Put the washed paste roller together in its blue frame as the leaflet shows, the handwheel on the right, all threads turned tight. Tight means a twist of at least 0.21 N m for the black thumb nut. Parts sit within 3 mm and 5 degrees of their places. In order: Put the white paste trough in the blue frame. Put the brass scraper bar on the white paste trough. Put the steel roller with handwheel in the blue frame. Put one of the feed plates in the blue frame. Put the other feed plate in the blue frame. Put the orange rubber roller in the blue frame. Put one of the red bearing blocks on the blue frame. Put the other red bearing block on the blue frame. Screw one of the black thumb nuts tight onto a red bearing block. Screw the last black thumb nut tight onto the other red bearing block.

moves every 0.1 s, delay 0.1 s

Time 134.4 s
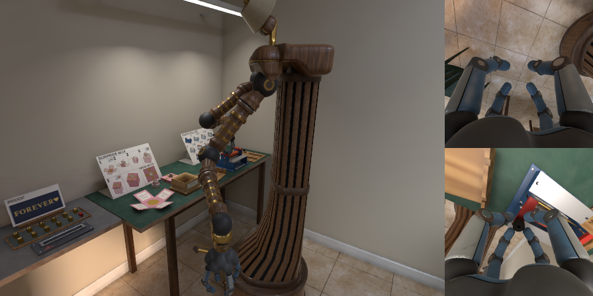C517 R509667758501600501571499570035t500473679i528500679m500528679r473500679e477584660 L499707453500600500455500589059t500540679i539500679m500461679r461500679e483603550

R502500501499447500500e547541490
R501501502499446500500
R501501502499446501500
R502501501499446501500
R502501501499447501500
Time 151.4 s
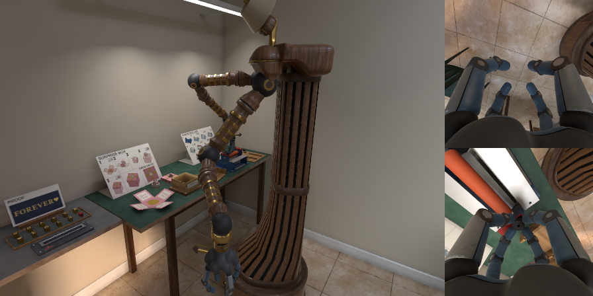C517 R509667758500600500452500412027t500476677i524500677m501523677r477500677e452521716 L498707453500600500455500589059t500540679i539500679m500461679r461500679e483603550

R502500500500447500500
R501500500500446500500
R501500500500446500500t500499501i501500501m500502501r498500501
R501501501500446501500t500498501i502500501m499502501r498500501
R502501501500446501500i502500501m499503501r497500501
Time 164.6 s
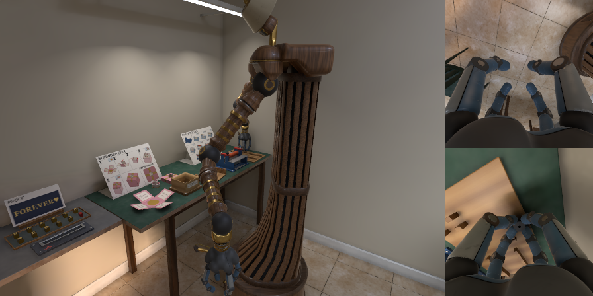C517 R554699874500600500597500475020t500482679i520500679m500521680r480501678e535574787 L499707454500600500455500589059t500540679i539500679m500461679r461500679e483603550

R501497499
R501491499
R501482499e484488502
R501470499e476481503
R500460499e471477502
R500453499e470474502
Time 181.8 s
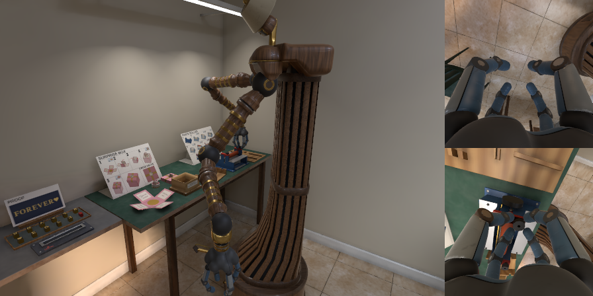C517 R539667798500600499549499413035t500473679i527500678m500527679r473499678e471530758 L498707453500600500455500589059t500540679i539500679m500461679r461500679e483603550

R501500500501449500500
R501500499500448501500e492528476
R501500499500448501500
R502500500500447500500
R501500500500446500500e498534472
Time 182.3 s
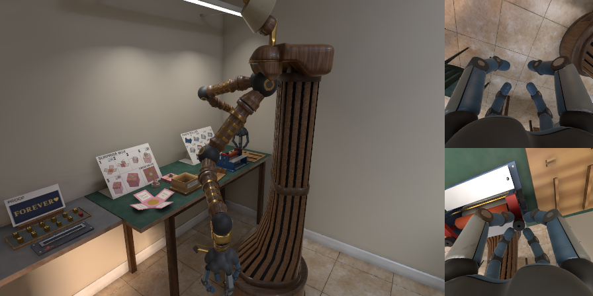C517 R539667798500600500600500494035t500472679i527500678m500527679r473499678e466547745 L498707453500600500455500589059t500540679i539500679m500461679r461500679e483603550

R501500500500446501500
R501500500500446501500e504535474
R502500500500446501500
R502500500500447501500e508535474
R501501500500447501500
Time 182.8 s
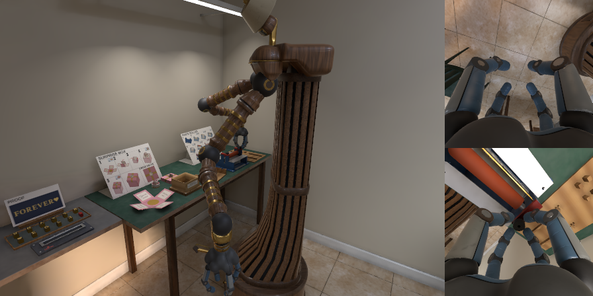C517 R539667798500600500555500584035t500472679i527500678m500527679r473499678e467567730 L498707453500600500455500589059t500540679i539500679m500461679r461500679e483603550

R501501500500446500500e514536474
R502500500501446500500
R501500500500446501500e521537476
R501500500500446501500
R501500501500446501500e528536478
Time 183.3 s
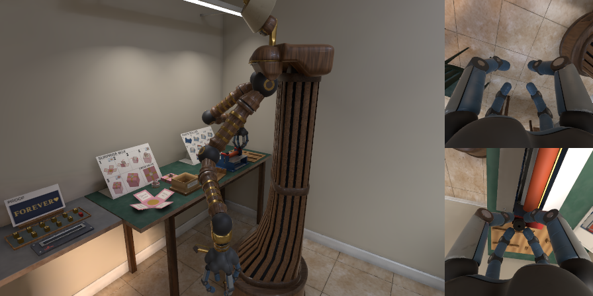C517 R539667798501600500455500589035t500472679i527500678m500527679r473499678e477588716 L498707453500600500455500589059t500540679i539500679m500461679r461500679e483604550

R502500501500446501500
R502501500500446501500e535535481
R502501500500446501500
R501500501500447501500e542532485
R501500501500447500500t500502500i499500500m500498500r501501500
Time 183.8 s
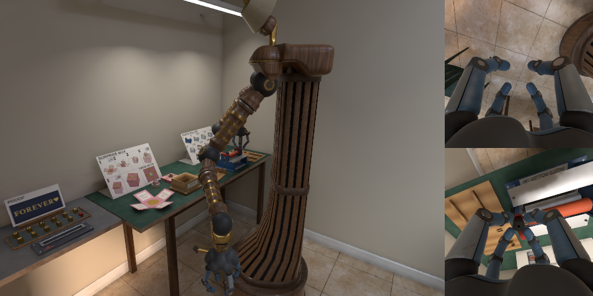C517 R539667798500600500400500505035t500472679i527500678m500528679r473499678e496609704 L499707453500600500455500589059t500540679i539500679m500461679r461500679e483604550

R501501500500446501500t500507500i494500500m500492500r507501500e548527489
R502501500500451501500t500511500i489500500m500488500r511500500
R502500501500488501500t500510500i489500500m500489500r511500500e509505499
R501500501500531501500t500502498i498500498m500496497r504500497
R500501501500552501500t500506494i491500493m500487491r512500491e449472511
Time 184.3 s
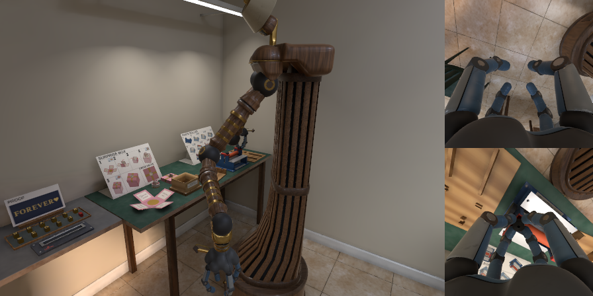C517 R539667798501600500425501434023t500479680i521500680m500522681r477500681e516621699 L499707453500600500455500589059t500540679i539500679m500461679r461500679e483603550

R500502500500556500500t500512490i483500487m500480485r520499485
R501500500500556500500m499480487r519499488e451465515
R502498500500556500500i484501490m499483489
R502498501500556500500r518501490e458462520
R502498501500556499500t500511494i485500492
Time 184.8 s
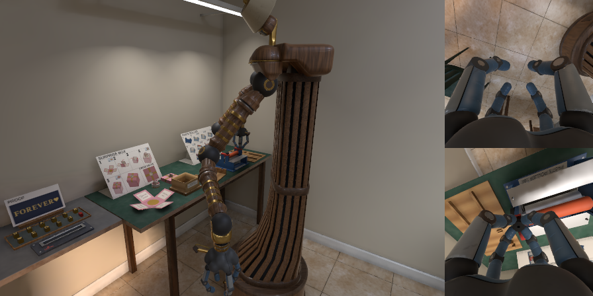C517 R539668798499600500404499528021t500479677i520500677m500520678r479500677e491604707 L498707453500600500455500589059t500540679i539500679m500461679r461500679e483603550

R501498500500556499500i485500491e466460521
R501498500500556499500
R502498500499555500500e475459524
R502498500500554500500
R502498500500554500500e481460524
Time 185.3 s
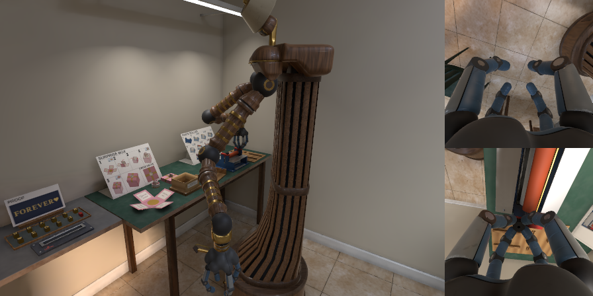C517 R539668798499600500478500598021t500479677i520500677m500521677r479500677e474583719 L498707453500600500455500589059t500540679i539500679m500461679r461500679e483603550

R502497500500554500500
R501498500499554499500e487460525
R501498500499554499500
R501497500500554500500e493462524
R501497499500554500500
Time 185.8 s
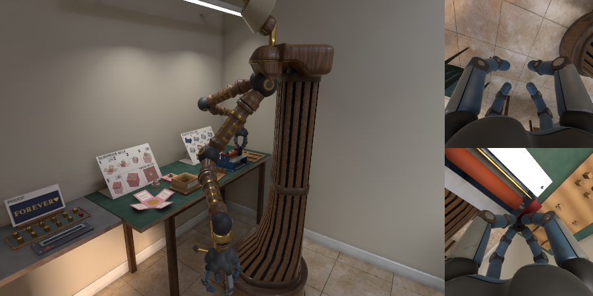C517 R539668798500600500574500568021t500479677i520500676m500520677r479500677e466562734 L498707453500600500455500589059t500540679i539500679m500461679r461500679e483603550

R501498500500554500500e498463524
R501497500500554500500
R501497499500553500500
R501497499500552500500e504466522
R501497500500551500500
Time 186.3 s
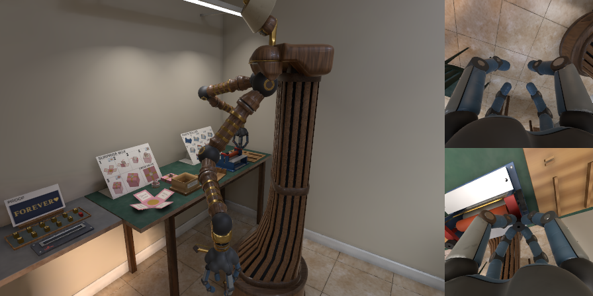C517 R539668798499600500596501471021t500479677i520500676m500520677r479500677e467543748 L498707453500600500455500589059t500540679i539500679m500461679r461500679e483603550

R501497500500551500500
R501497500500552500500e511468523
R501497500499554500500
R501497500499554500500
R501497500500554500500i487501493m499484491r516500490e516469522
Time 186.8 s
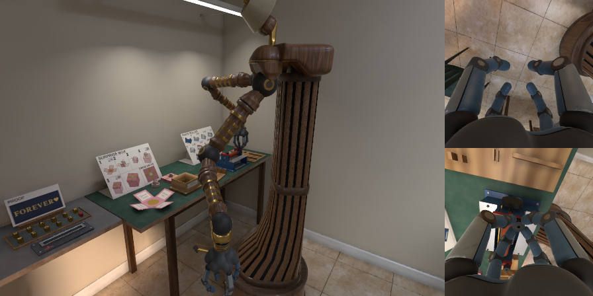C517 R539668798499600500525500403021t500479677i520500676m500520677r479500677e473527762 L498707453500600500455500589059t500540679i539500679m500461679r461500679e483603550

R501497500500554500500t500505498i494500497m500492496r508500496
R501497500500553500500t500499500i500499500m500499500r500499500
R500497500499537500500i501500500m500501500r499500500
R500498500499515500500t500498500i501500500m500501500r499500500
Rt500498499i502500499m500501499r499500499e501496501
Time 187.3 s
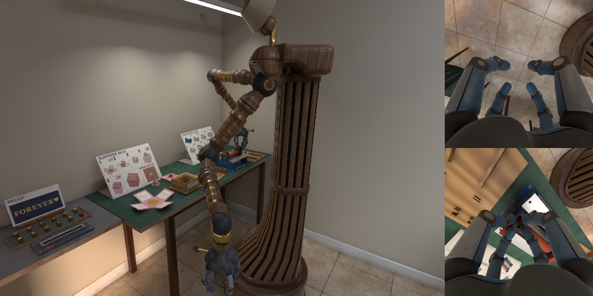C517 R539668798500600500437500422025t500478678i522500677m500522678r477500678e483513774 L499707453500600500455500589059t500540679i539500679m500461679r461500679e483604550

Rt500498500i501500499
R501499499500499500500t500499500m499500499
R502499499500483500500
R502500499500461500500e481517482
R500500499500449500500i499500500
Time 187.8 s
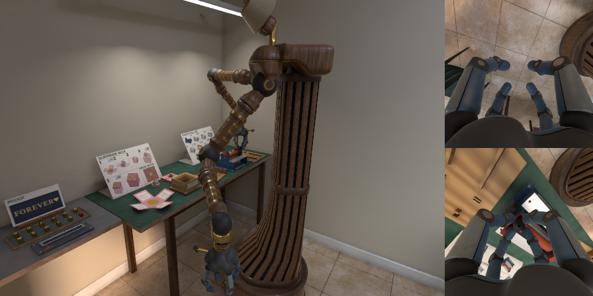C517 R539667798500600500443500418028t500476677i524500676m499524678r476500677e482514773 L499707454500600500455500589059t500540679i539500679m500461679r461500679e483603550

R500500499500446500500t500499501i501500501m500502501r498500501e479527475
R501500499500446500500t500498501i502500501
R501499500500446501500i502500501m501503501r498500501
R501499500500447501500t500498500i502500501r498500501e485528475
R502500499501448501500t500498501i502500502r498500501
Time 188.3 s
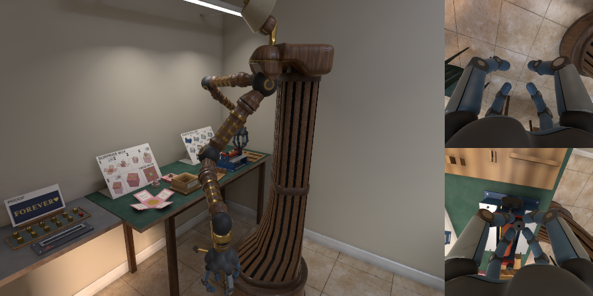C517 R539667798500600499541499409031t500474678i525500677m499525678r475500678e471529759 L498707453500600500455500589059t500540679i539500679m500461679r461500679e483603550

R502500499501448501500i502500501m500501500e489529475
R501500500500448500500
R500500500500448500500i501500500m500501500e493530474
R501500500500447501500
R502500500501447501500e498534474
